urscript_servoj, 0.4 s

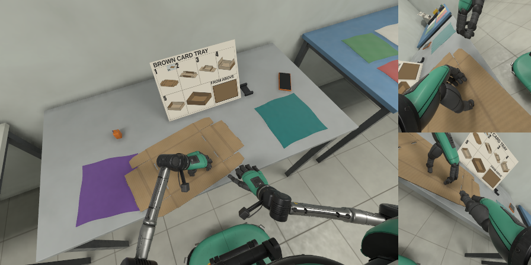R joints 6 44 -52 134 -11 -78 66, 337 -105 842, 10 0 -99, 99 0 10, 0, tips 64 95 80, 23 80 105, 5 84 111, -13 79 106, -32 69 91. L joints 34 22 -39 83 65 -73 -56, 465 42 817, 0 -1 -100, -8 100 -1, 53, tips 15 -13 124, 21 -81 125, 4 -82 125, -12 -81 122, -28 -83 109. Torso joints 313. Base. Camera 201 111 1601, 49 -15 -86, -34 -94 -4
servoj([0.1130, 0.7735, -0.9131, 2.3373, -0.1834, -1.3638, 1.1435]) # right
rq_move(255) # right
set_thumb([0.064, 0.095, 0.080]) # right
set_index([0.023, 0.080, 0.105]) # right
set_middle([0.005, 0.084, 0.111]) # right
set_ring([-0.013, 0.079, 0.106]) # right
set_little([-0.032, 0.069, 0.091]) # right
servoj([0.5867, 0.3826, -0.6861, 1.4529, 1.1369, -1.2707, -0.9780]) # left
rq_move(114) # left
set_thumb([0.015, -0.013, 0.124]) # left
set_index([0.021, -0.081, 0.125]) # left
set_middle([0.004, -0.082, 0.125]) # left
set_ring([-0.012, -0.081, 0.122]) # left
set_little([-0.028, -0.083, 0.109]) # left
set_torso([0.313])
set_base([0.000, 0.000, 0.0000])

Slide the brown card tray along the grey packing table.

set_ring([-0.013, 0.079, 0.105]) # right
servoj([0.5772, 0.3916, -0.6504, 1.4801, 1.0598, -1.2202, -0.7987]) # left
rq_move(113) # left
set_thumb([0.015, -0.012, 0.124]) # left
set_index([0.021, -0.080, 0.125]) # left
set_middle([0.004, -0.081, 0.125]) # left
set_little([-0.027, -0.083, 0.110]) # left
set_base([0.000, 0.000, 0.0003])
